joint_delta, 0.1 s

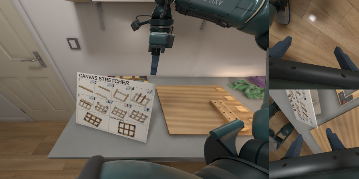R joints 129 49 -100 104 -61 102 2, 398 -217 1178, 0 0 -100, 81 -58 0, 60. L joints -15 31 -54 41 -146 8 -154, 21 369 402, 1 -1 -100, -1 100 -1, 110. Torso joints 403. Base. Head -20 39. Camera 110 -29 1341, 73 -27 -63, -34 -94 0

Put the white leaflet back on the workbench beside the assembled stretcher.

done
